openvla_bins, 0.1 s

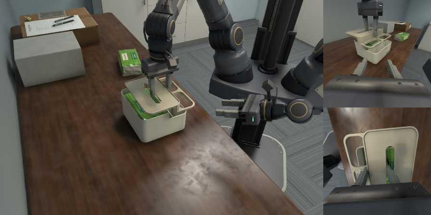R -4 -59 908, 0 78 62, -88 30 -37, 50. L 199 1 878, -86 -5 50, 46 -50 74, 55. Camera 685, 1 -78 -62

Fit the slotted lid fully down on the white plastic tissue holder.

123 126 134 128 128 129 99 126 129 129 132 124 127 127
